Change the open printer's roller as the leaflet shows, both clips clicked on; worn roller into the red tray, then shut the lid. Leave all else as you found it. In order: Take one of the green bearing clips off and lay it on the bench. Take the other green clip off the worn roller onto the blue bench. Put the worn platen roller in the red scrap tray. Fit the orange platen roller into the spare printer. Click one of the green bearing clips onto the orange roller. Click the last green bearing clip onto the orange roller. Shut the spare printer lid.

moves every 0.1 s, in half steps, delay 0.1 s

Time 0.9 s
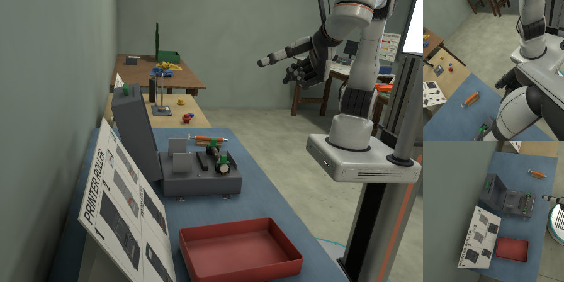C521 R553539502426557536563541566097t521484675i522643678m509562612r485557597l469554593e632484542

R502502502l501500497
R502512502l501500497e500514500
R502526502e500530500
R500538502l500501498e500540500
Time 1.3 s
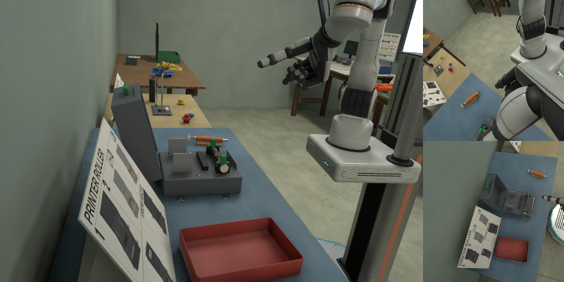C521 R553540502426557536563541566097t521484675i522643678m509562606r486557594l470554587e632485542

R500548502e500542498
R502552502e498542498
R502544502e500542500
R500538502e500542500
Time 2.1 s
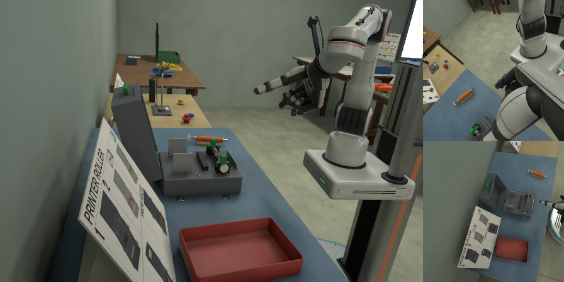C521 R553560502426557536563541566097t521484675i522643678m509562606r486557594l470555585e632503542

R502538502e500542500
R500538502e500542500
R500538502e500542500
R500534502e500542500
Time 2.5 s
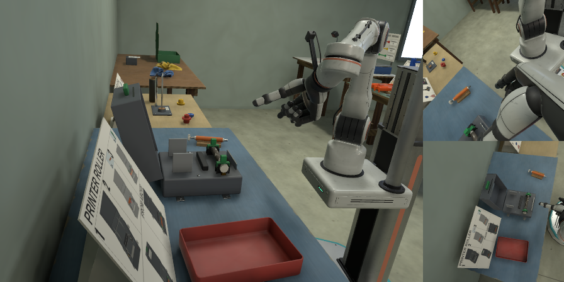C521 R553569502426557536563541566097t521484675i522643678m509562606r486557594l470555585e632512542

R502522502e500534500
Re500518500
hold
R500500502
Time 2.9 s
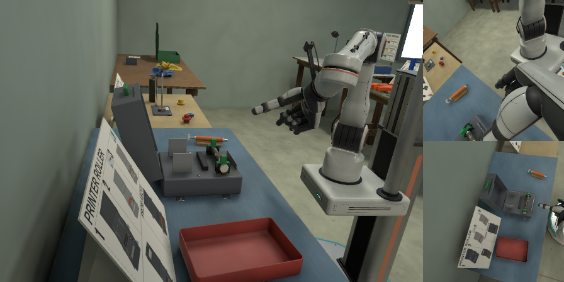C521 R553574502426557536563541566097t521484675i522643678m509562606r486557594l470555585e633519543

hold
hold
R496504499502494498500t500502501i500499500
R491508495504486499500t500508501i500493500
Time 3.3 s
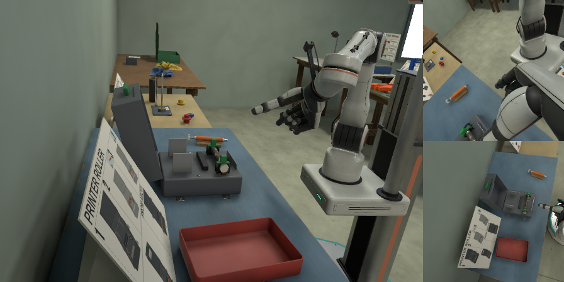C521 R553574502426557536563541566097t521484675i522643678m509562606r486557594l470555585e632519542

R483514489509478497500t500511501i500492499
R478516486511472496500t500513501i500492499
R476518484513468494500i500491500
R474518482513468496500i500488500
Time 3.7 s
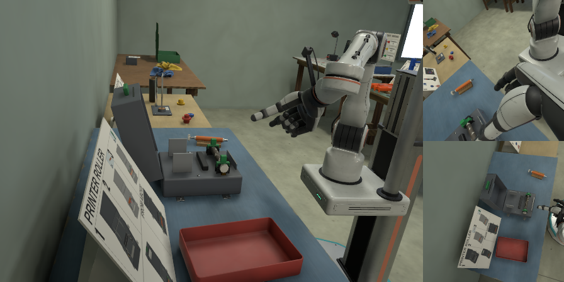C521 R549577499422557528553535577080t522496678i522633678m509562606r486557594l470555585e633519542

R474518482513466496500t500503498i500488500
R474518484513466496500t500509500i500489500
R472518484513466494500t500511500i500495500
R472518482513466494500t500511500i500497500
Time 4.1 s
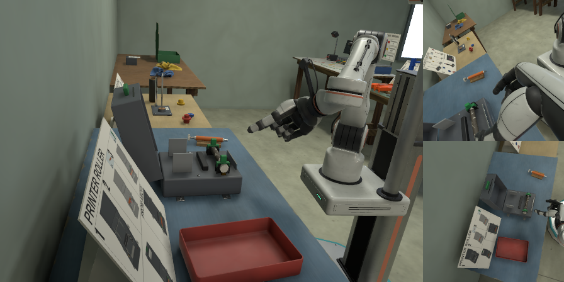C521 R543581494419557515534524591065t522504677i522618678m509562606r486557594l470555585e633519542

R472518484513466496500t500510500
R472518484513464496500t500507500i500489499m500500498r499501498l500500499
R472516484513466496500t499500500i500499500m500500499r499500500l501500500
R472516484513466496500t500502500i500499500
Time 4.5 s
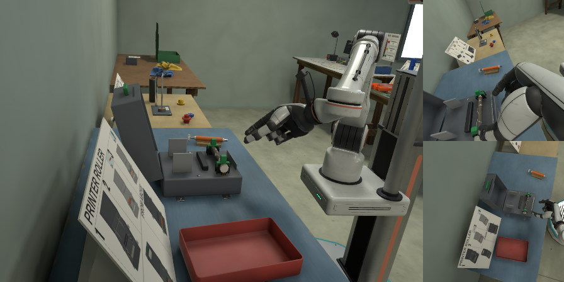C521 R536585489420559500510513599049t522517677i522612678m509562605r486557593l470555585e634518543

R474516484513466494500t500501500i500505500m500500501r500500501
R476514486513470496500
R481510489509476497500
R487508494507484497500
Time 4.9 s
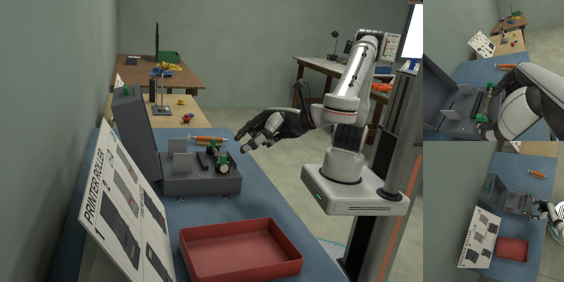C521 R530589485423563488486503599048t522518677i522614678m509562605r486557594l470555585e635518545

R494502499502492498500
R498500502
hold
hold
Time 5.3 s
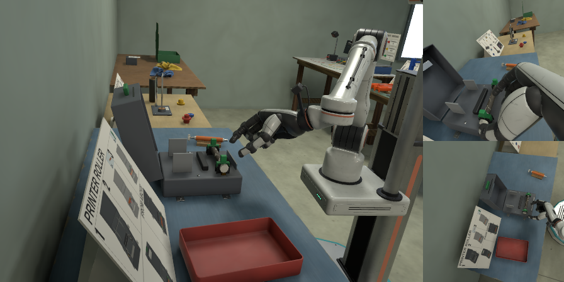C521 R528591483425564484479500598049t522518677i522614678m509562605r486557594l470555585e635518546

hold
hold
R501496504
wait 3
R490512500t500504500i500497500
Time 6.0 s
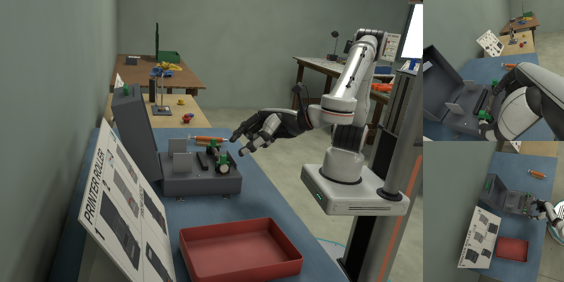C521 R528590483425564484479500598049t522518677i522614678m509562605r486557594l470555585e635518546

R478524499t500509500i500492500
R472534498t500513500i500488500
R472534498t500511500i500489500
R476528500t500510500i500490500
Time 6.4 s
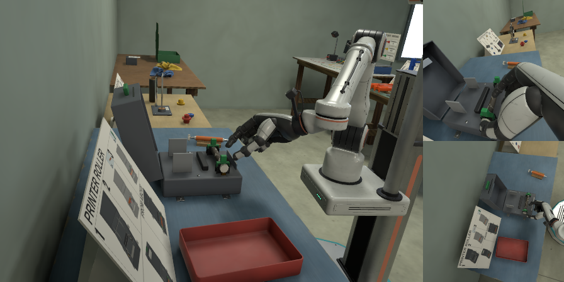C521 R524595483425564484479500598036t522526677i522606678m509562605r486557594l470555585e632519543

R482520499t500509498i500491498m500500499r500500498l500500498
R488512500t500500499i499500500m500500501r500501500l500500499
R494506501t500501499i500499500m500500501r500500501
Rt501516497i502484497m500500498r500500498l500500499
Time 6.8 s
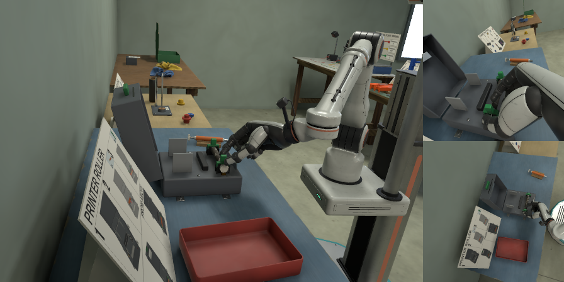C521 R520600482425564484479500598020t522537676i522596677m509562605r486557593l470555584e629520539

R502500502t500499501i500500501m500501500r500500501l500500501
Rt500501500i500498500r500500501
Rt499492502i498508502m500500501
Rt500500501i499499501
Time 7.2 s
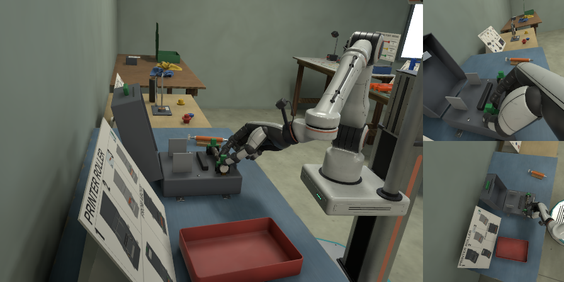C521 R520601482425564484479500598017t522540676i523593678m509562605r486557594l469555584e629520539

Rt500503501i499498501
Rt500505500i500494500
Rt500506500i501493500
Rt500505500i501493500
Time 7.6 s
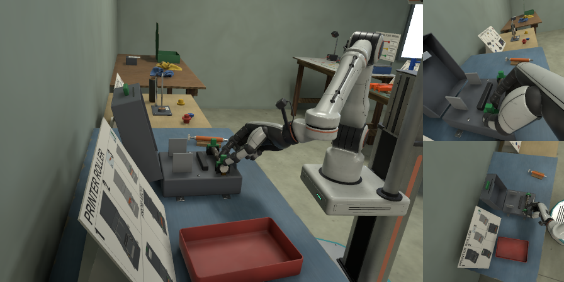C521 R520601482425564484479500598012t522542677i522590679m509562605r486557594l469555585e629520539

Ri500493500
Rt499504500i500493500
Rt499504500i500493500
Rt500505500i501493500
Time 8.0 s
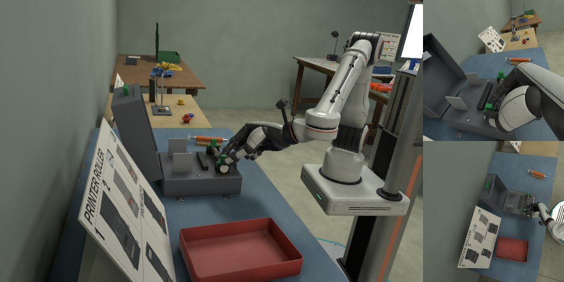C521 R520601482425564484479500598003t521548677i522582679m509562605r486557594l469555585e629520539

R500498502t500502500i500498499
Rt501508497i502489496m500500499r500500498l501500499
Rt502520493i504478491m500500496r500500496l501501496
Rt504532487i507467485m500500495r500500496
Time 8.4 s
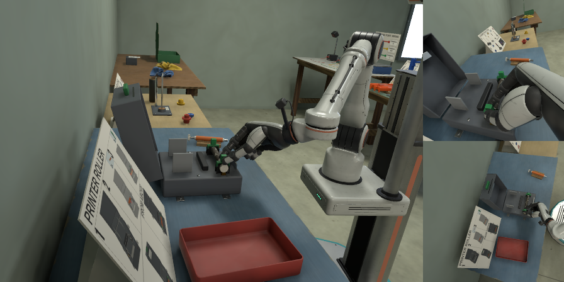C521 R519601482425564484479500598000t521550677i523579679m509562604r486557593l470555584e629520539

Rt504534486i506466484m500500495r500500496l501501496
Rt504535486m500500496r500500496l501501497
Rm500500496r500500496l501501497
Rm500500496r500501496l500501497
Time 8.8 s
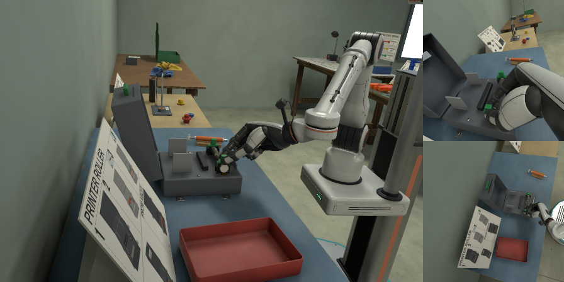C521 R520601482425564484479500598000t522550676i524577678m509562598r486557588l470557579e629520539

Rm500500496r500501496l500501497
Rm500500496r500501496l500501497
R502494502m500500496r500501496l500501497
R500478502
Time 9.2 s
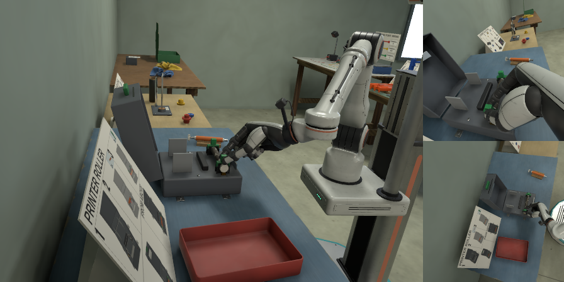C521 R520601482425564484479500598000t522550676i524577678m509562593r486558583l469558575e629520539

R502460498m500501497r499502498l500501498
R513456482500508500500
R525464459500516500500
R536498435502526500500t506534486m500501499r500502499
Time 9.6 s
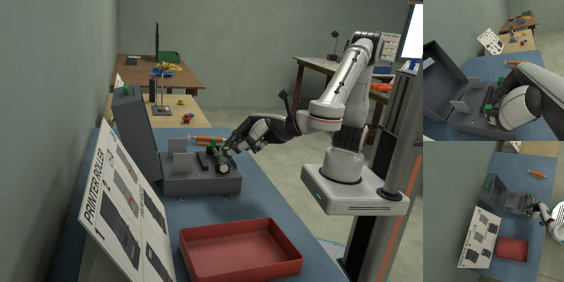C521 R521593479425564487483501599000t520551676i525577678m509563589r486560580l469560572e630520539

R544534422502532502500
R545562418502534502500
R542570424500532502500
R539576433500526502500
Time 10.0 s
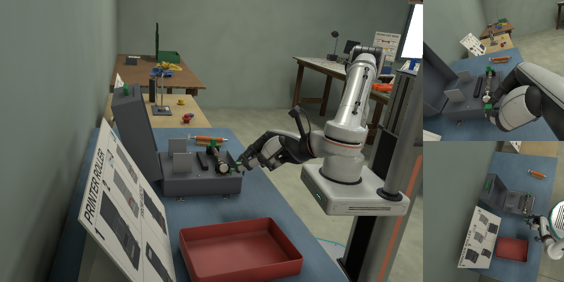C521 R531601464424564505507500600000t521551676i525577678m509564589r486561579l469560572e623530519

R533578442500522502500
R522568463500516500500
R513552482498508500500
R507536493
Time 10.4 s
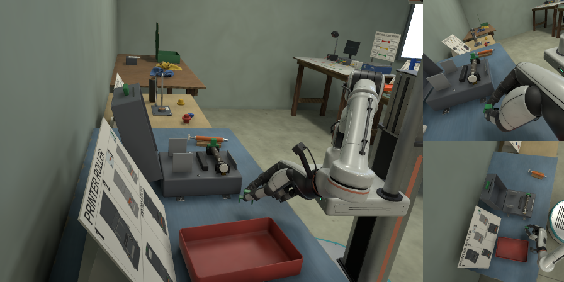C521 R537616453425564518522499597000t521551676i525577678m509564589r486561579l469560572e618546501

R504524499
R502512502t507534486
hold
hold
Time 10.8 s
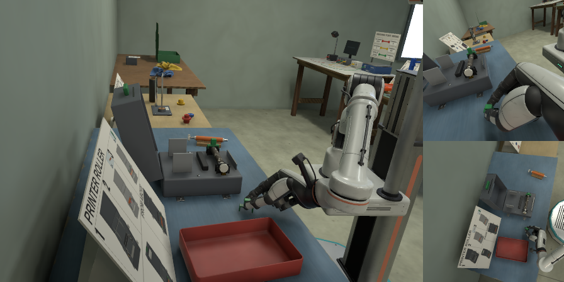C521 R537621453425564517522500597000t521551676i525577678m509564589r486561579l469560572e618548499

hold
Rt505526490i503474489
R500496502t502509497i501491497
Rt500499500i499500500
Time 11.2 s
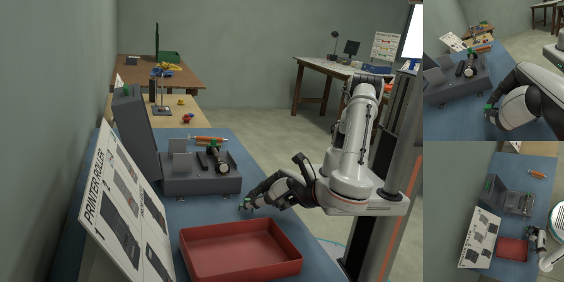C521 R537621453425564517522500598000t521552676i527578679m509564589r486561579l469560572e618548499

R502496502t500498500i499501500
Rt500498500i499501499
Rt500498500i499502499
Rt500495500i498507499m500499503r500499502l500499502
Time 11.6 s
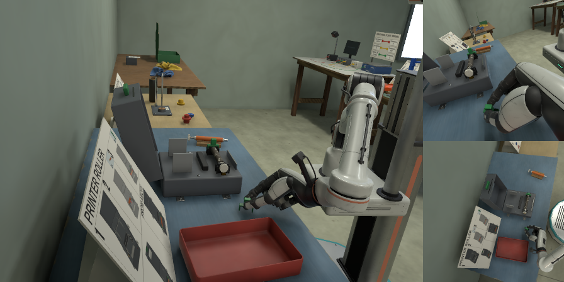C521 R537620453425564517522500598002t521548676i525580678m509564589r486561579l469560572e618548499

Rt501490500i498513500r500500505
Rt500488500i498514500m500498510r500497508l501497507
Rt500493500m500499506r500499504l502496506
Rt500498500i499504500m500497507r500496506l501498507
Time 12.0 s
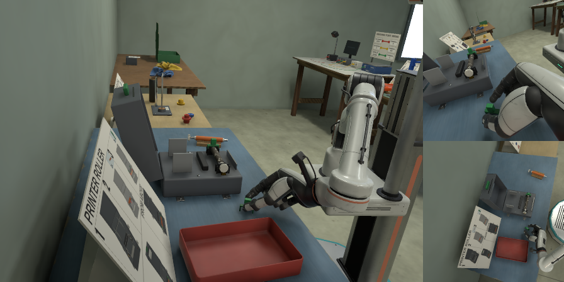C521 R537620453425564517522500598020t521537676i522594678m509562596r486559586l469557577e618548499

R506492501m500498505r500497505l501500505
R520482499m500499505l500501504
R529464507500498500500r500500503l500500502
R529446525500494500500m500501502r500501502
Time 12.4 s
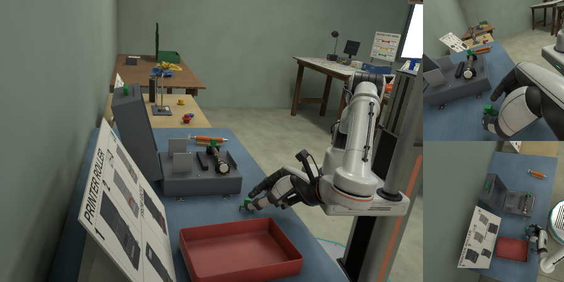C521 R540618452425564517522500598020t521537676i522596678m509560602r486556592l470556584e619547499

R515438547500492500500m500501502
R493442570500488500500m500501502
R473450585500486500500m500501502
R467456594500486498500m499501502
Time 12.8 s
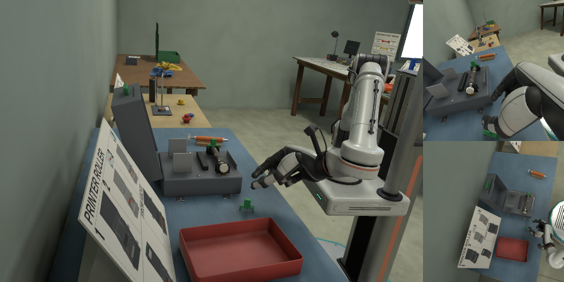C521 R541606463424564510513501599021t521537676i522596678m509561604r486557593l469556584e624535511

R467462596500486500500
R467466598502484500500
R467470598502484500500m500501500
R467472598500484500500
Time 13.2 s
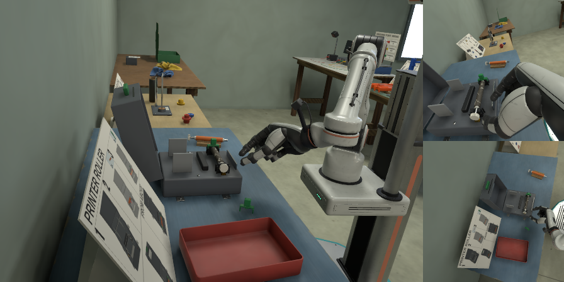C521 R533598483423564500500500600021t521537676i522597678m508561606r486557593l469556584e629522532

R466474600500484500500
R466480602502484500500
R464490600502484500500
R461500595500486500500
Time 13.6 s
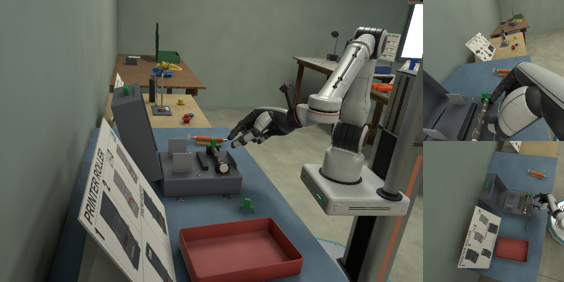C521 R525594504424564489486500599021t521537676i522597678m509562605r486557593l469556584e637517552

R460512573500490500500
R461526541502494500500
R464530513
R470526499
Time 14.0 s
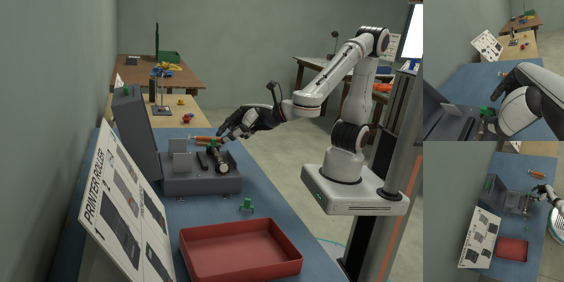C521 R517597516425564483478500598021t521537676i522597678m509562605r486557593l469556584e643516561

R480518499500502500500
R490510500
R494504501
hold
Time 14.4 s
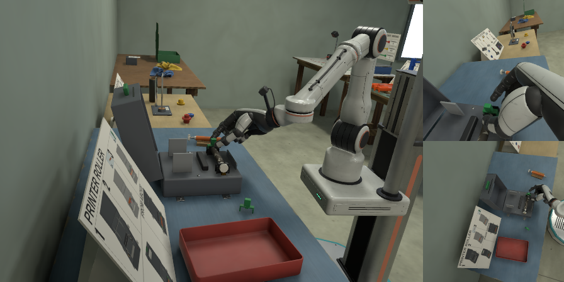C521 R512601515425564484479500598021t521537676i522597678m509562605r486557593l469556584e638516557

hold
hold
Rt500504500i500495500
hold
Rt500504500i500495500
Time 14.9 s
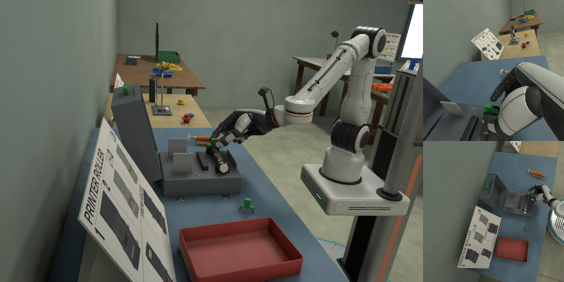C521 R512601515425564484479500598018t522539676i522594678m509562605r486557593l469556584e638516556

Rt500503500i500495500
Rt500503500i500495500
Rt500503500i500494500
Rt500503500i500494500
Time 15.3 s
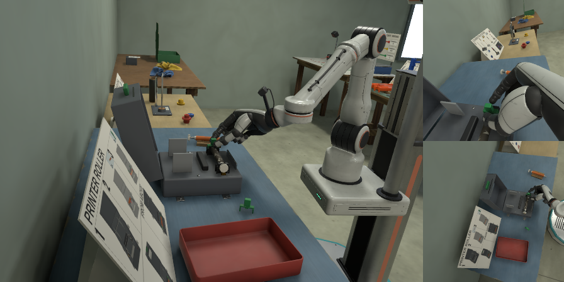C521 R512601515425564484479500598011t522543676i522588678m509562605r486557593l469556584e638516556

Rt499503500i500494500
Rt499503500i500494500
Rt500504500i501494500
Rt500504500i500498499
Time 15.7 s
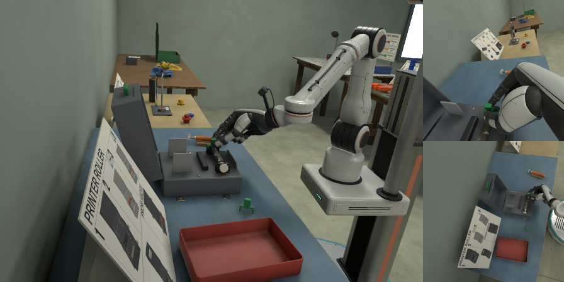C521 R512601515425564484479500598004t521546676i522581679m509562605r486557593l469556584e638516556

Rt500504500i500499499
Rt500504500
R502498500t500499500
Rt501510497i502487496m500500498r500501499l501500499
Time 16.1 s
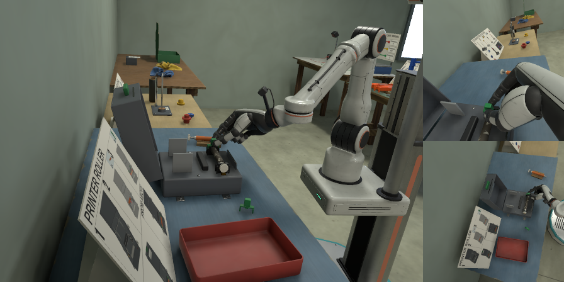C521 R512601515425564484479500598000t522550677i523581678m509562606r486557593l469556584e638516556

Rt502522492i505475490m500499495r500500496l501501496
Rt502524491i505474489r500500496
Rt501518494i502481493m500500495r500500496l501501496
R500490502t501516494i501483493m500500495r500500496l501501497
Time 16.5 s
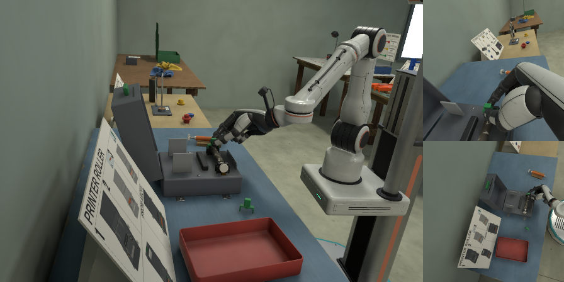C521 R512601515425564484479500598000t522552676i525579678m509561601r486557589l470557581e638516556

R500472502t501516495m500500496r500500496l501501497
R507452495500502500500t502513496i503486495m500500496r499501496l500501497
R519438483500506500500i502486495m500500496r499501496l500500497
R534440463500512500500t502516495i502485494m500500496r500501496l500501497
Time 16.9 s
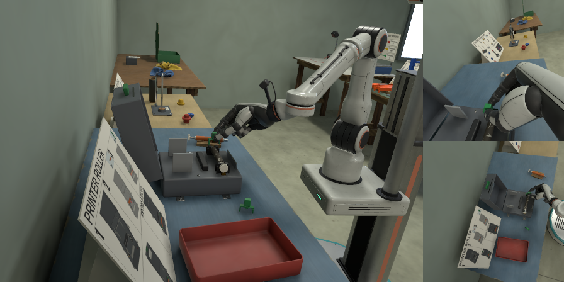C521 R513594515425564485480500598000t522551676i524579678m509562595r486558584l470558576e639516558

R554456440500518500500t502519494i503481493m500500496r500501497l500501497
R567484423500522500500t503522492i504478491m500501496r500502498
R569512420500524502500t503526490i504475489r499502498l500501498
R567534421502524502500t503528489i505471487m500502498
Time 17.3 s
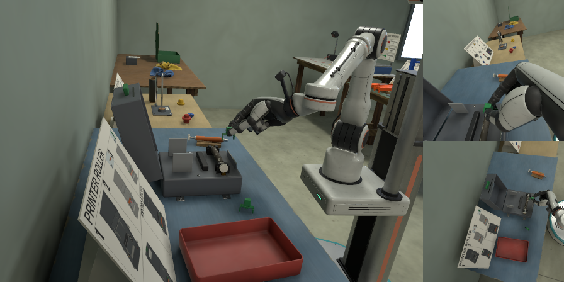C521 R525587502424564495494500600000t522552676i523579678m509563590r486559581l469559573e638516553

R567548423500524500500t504531487i506468485m500501499r499502499
R562560429500522500500
R556570438500518500500
R551578445500516500500
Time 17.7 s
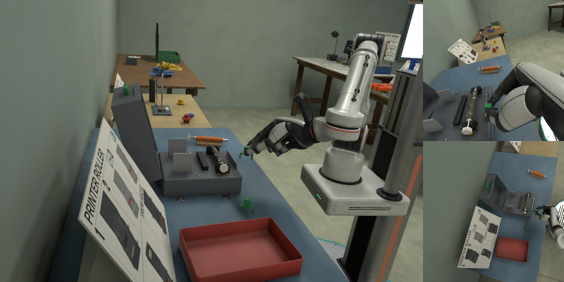C521 R539598486423564509511500599000t522552675i524579678m509564589r485561580l469560572e630521535

R546582452498514498500
R536580463498510498500
R521564479498506498500
R511546492
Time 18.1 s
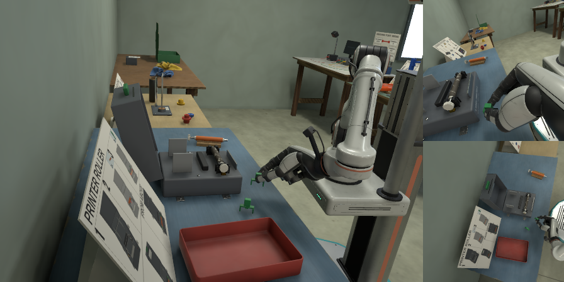C521 R548615477425564517521500598000t522553675i524579678m509564589r485561580l469560572e626529519

R506532499498500498500
R502520500
R502510502t505528489i505470486
Rt504521492i503477490m500500499r500501498l500500499
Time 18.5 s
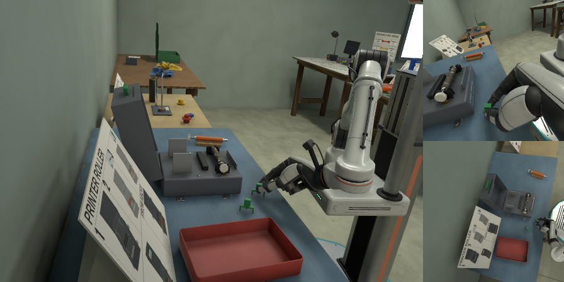C521 R549621476425564517522500598000t522553675i524579678m509564589r485561580l469560572e625532515

Rt503514495i502484494m500501498
Rt502512496i502486495m500500499
Rt501507498i501492497r499500500
R500496502t500501500i500499500m500499501r500500501l500500501
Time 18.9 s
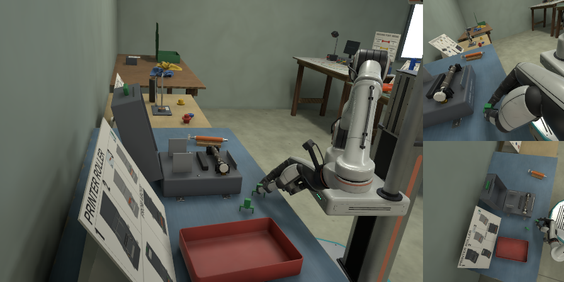C521 R549621476425564517522500598000t522551676i523579678m509565588r486562578l468560571e625532515

R500494502t500501500i500501500
Rt500500499i500501500
Rt500499499i500502499
Rt500498500i499502500
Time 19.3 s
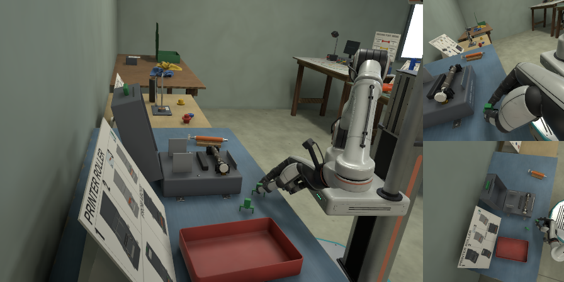C521 R549621476425564517522500598001t522550676i523581678m509564589r486561579l468560572e625531515

Rt500492501i498510500m500500503r500499502l502498503
Rt500487501i499514500m500498510r500497508l501499505
Rt500490501i499512500m500499507r500498505l501498505
Rm500497507r500498509l502496505
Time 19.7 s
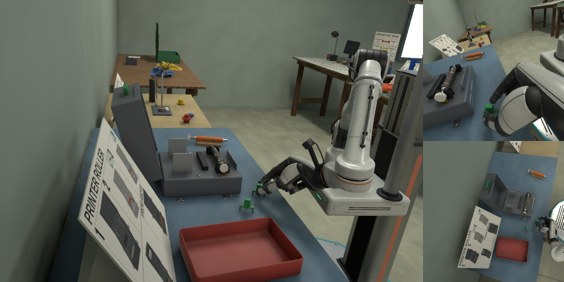C521 R549621476425564517522500598017t521539676i522592678m509562596r486559585l469558576e625531515

R502498500t500500501i500501500m500498506l501497505
R514486498t500501500r500499506l501498504
R529472496m500500503
R530460501505494495500m500501502r500500502l501500502
